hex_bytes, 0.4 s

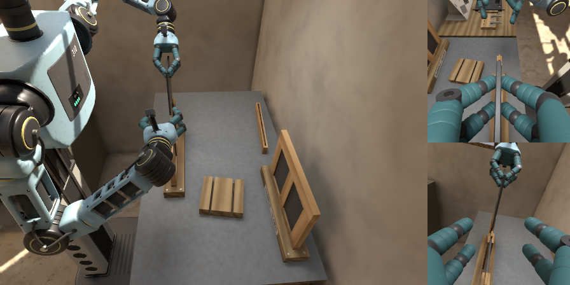R -130 494 578, -7 21 98, 97 -20 11, 59, tips 19 -38 131, 19 38 131, -19 38 131, -19 -38 131. L -146 474 801, 7 64 -76, -100 1 -8, 0, tips 18 7 130, 19 -8 130, -19 -7 130, -19 8 130. Base. Camera 880, 2 71 70, 100 -3 0

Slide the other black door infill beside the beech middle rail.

80080080080080080077B80080080080080080080080080080080080078180986C82C7ED808FFF80080080C800800800800800800800800800800800800
